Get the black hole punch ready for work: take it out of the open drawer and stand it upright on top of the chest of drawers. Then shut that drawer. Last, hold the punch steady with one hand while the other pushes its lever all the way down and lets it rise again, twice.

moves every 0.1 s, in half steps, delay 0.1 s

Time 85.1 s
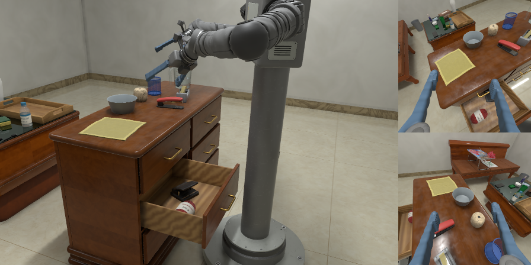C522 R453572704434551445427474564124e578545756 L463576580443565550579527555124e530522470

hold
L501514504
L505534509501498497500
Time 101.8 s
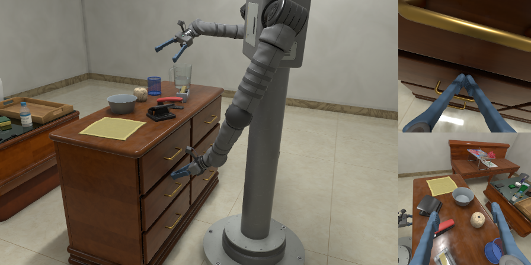C522 R453572704434551445427474564124e578545756 L471701608423557528531496595000e536597542

L577432485503506501500
L580398492503510503500e514478380
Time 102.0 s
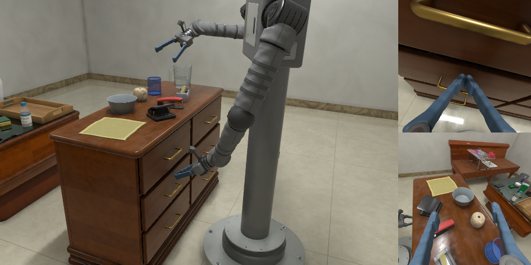C522 R453572704434551445427474564124e578545756 L476699607423557528531495595000e538598539

R502502499 L575378501503512503500
R512514491501500504500 L563366505503514503500
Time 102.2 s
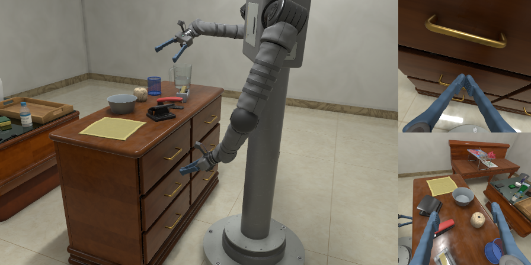C522 R453572704434551445427474564124e578545756 L482691606424557531534495594000e540596529

R525532480501500508500 L554358508503514501500
R539560462500504513500 L541354513501514502500
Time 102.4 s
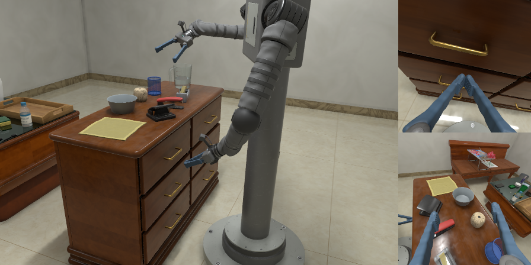C522 R454573703433550445428473564124e578545756 L487681606425556534537494593000e540594521

R551582447502506516500 L527350516499516503500e480456428
R559598434501510519500 L514350521497516503500e468454441
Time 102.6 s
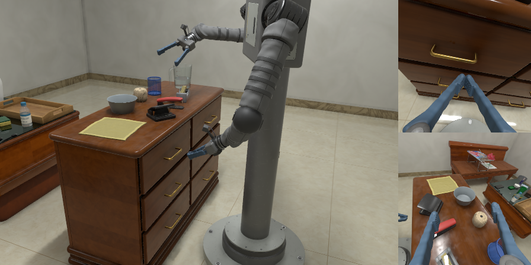C522 R457578700431548446429471564124e582549754 L490670607426556536540494591000e540591513

R561602427501514519500 L501350525496518501500
R560602419499516515500e596606384 L484354531496522499500
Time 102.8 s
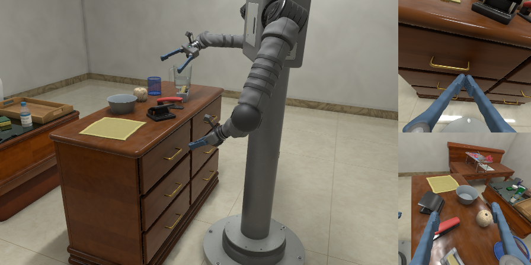C522 R461586695427545448433467566124e588555749 L491658609427556539544495589000e538587508

R559598410499516509500e590604367 L466358540496524499500
R555590399497516499500 L449368546493528498500
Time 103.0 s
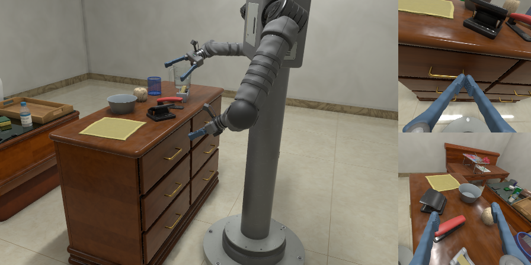C522 R466594689423541451437464569124e596563741 L490647611430557542549496587000e534583505

R553582389496518489500 L436376553493530498500
R547570379496518476500 L423386558493532498500
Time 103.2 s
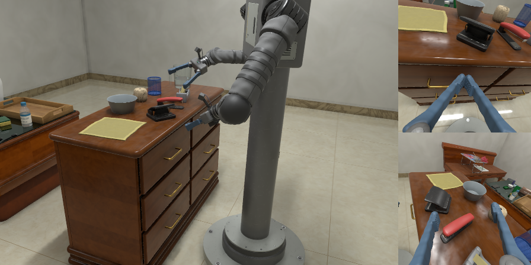C522 R471601681421541455440464572124e603572729 L486636615433558546555498583000e528579504

R541560372496518465500 L414394561495534498500
R527554375498518460500e493594305 L407400561494534496500
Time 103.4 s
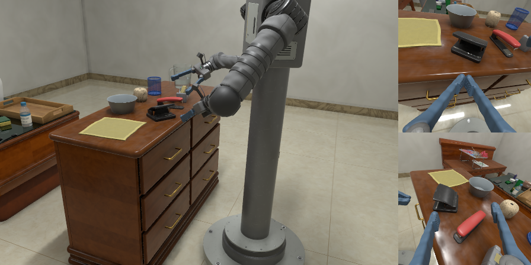C522 R474607672421545458442469575124e607579717 L480628619438559551562499578000e519573504

R511554385498516460500e472588282 L404404563494534496500
R491550410500512470500e457570301 L402406563494534496500
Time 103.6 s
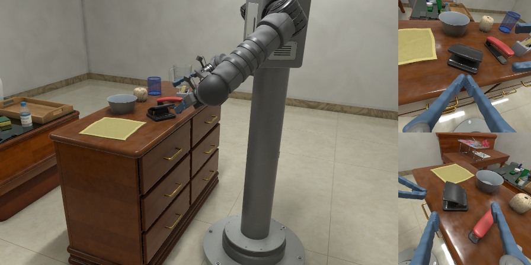C522 R477612662424553462443476578124e608587702 L473620624443561555569500572000e510564506

R475546437e452548345 L407416559494534496500
R474532465e463528409 L425448546494526496500
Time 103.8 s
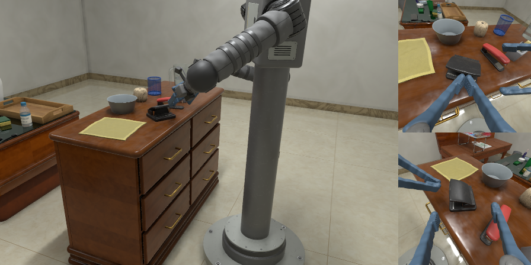C522 R476615655427559464444480581124e606593685 L465613629449562559576500565000e501554509

Re477514455 L451484530497518497500
L476506515
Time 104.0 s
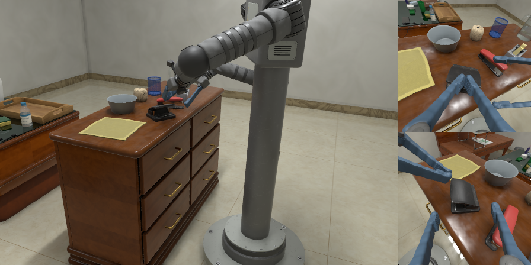C522 R474618652429560464444481581124e602596675 L459609633454564562580500560000e495544512

hold
hold
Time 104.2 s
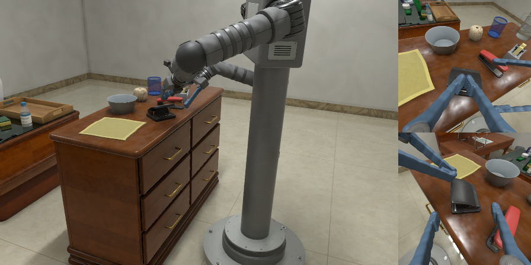C522 R473619651429561464444482581124e601596673 L457609634456564563582500558000e492541514

L498502501
hold
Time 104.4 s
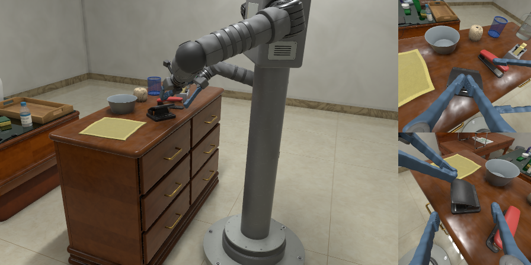C522 R473619651429561464444482581124e601597673 L457610634456564563582500557000e492541514

hold
R490510495
R479520490
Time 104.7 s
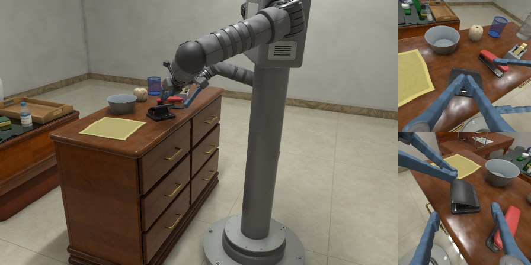C522 R473619652429561464444482581124e601597673 L457610634456564563582500557000e492541514

R464534483
R454542478
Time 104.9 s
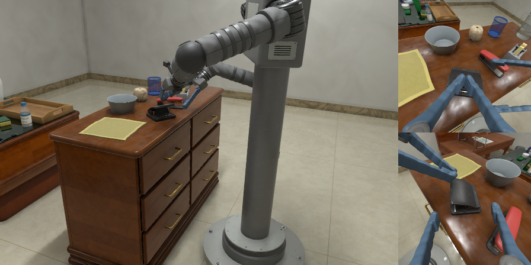C522 R471620651429560464444482581124e600597673 L457610634456564563582500557000e492541514

R451544475
R453542477
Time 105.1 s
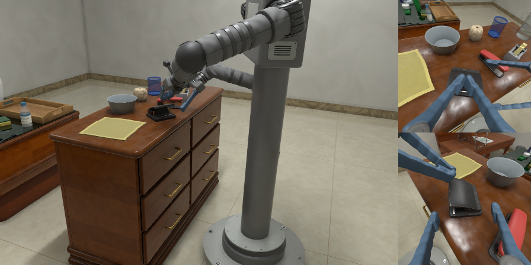C522 R468624649429560464444482581124e597598671 L457610634456564563582500557000e492541514

R458536479
R464532483
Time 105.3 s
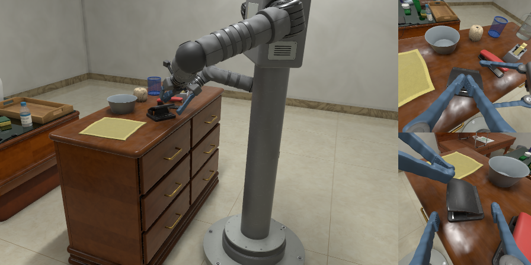C522 R464627647429560464444482581124e594600670 L457610634456564563582500557000e492541514

hold
R487510494
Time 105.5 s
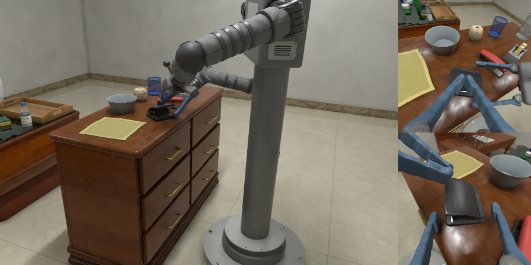C522 R461629646429560464444482581124e591601669 L457610634456564563582500557000e492541514

hold
R499502498500500500460
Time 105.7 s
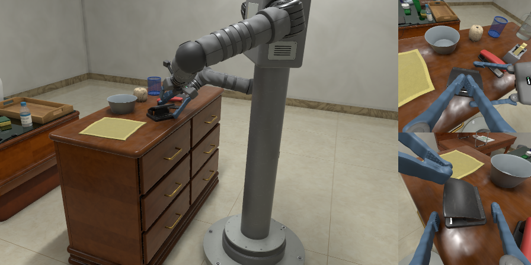C522 R460630645429560464444482581124e590601668 L457610634456564563582500557000e492541514

R499500498500500500460
R500500500500500500460
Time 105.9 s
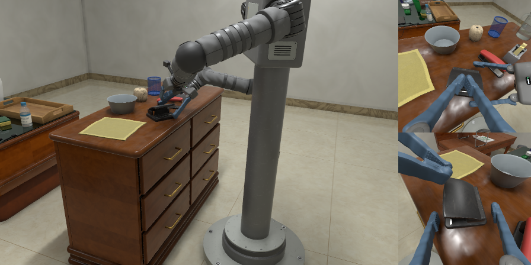C522 R460630645429560464444482581124e589601668 L457610634456564563582500557000e492541514

R500500500500500500460
R500500500500500500460
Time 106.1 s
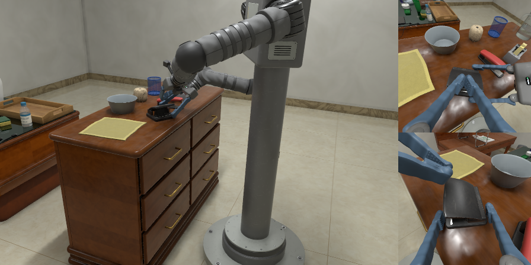C522 R460630645429561464444482581099e589601668 L457610634456564563582500557000e492541514

R500500500500500500490
R500500500500500500490
R500500500500500500490
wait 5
L499518503
L498536505
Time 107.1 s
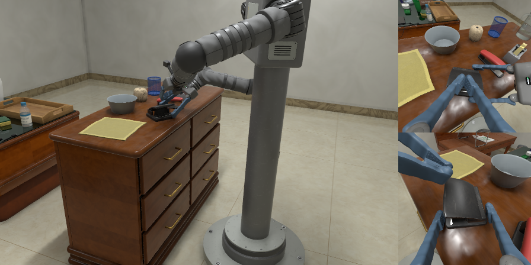C522 R460630645429561464444482581099e589601668 L457610634456564563582500557000e492541514

L499552504
L502556499
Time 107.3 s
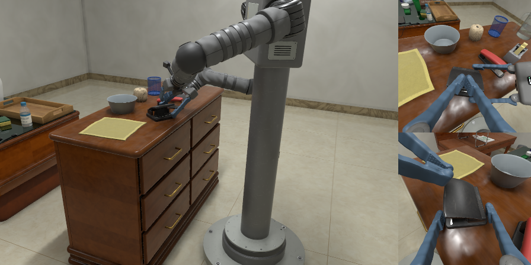C522 R460630645429561464444482581099e589601668 L457612634456564563582500557000e493542515

L504554494
L504552492
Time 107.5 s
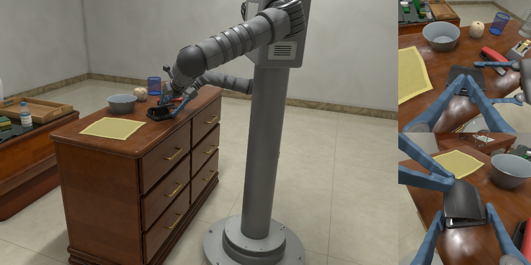C522 R460630645429561464444482581099e589601668 L457616635456564563582500557000e493545516

L504556492
L501556496
